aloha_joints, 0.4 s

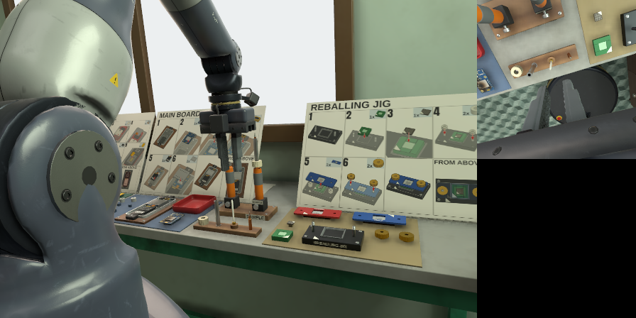R joints -33 37 83 0 61 10, 455 254 158, 0 -1 -100, 38 -92 1, 20. Torso joints 489. Base. Camera 33 -290 313, 62 76 -20, 76 -64 -8
[-0.571, 0.638, 1.449, -0.003, 1.061, 0.180, 0.18, 0.489, 0.000, 0.000, 0.000]

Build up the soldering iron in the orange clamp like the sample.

[-0.580, 0.717, 1.460, -0.001, 0.961, 0.179, 0.18, 0.489, 0.000, 0.000, 0.000]
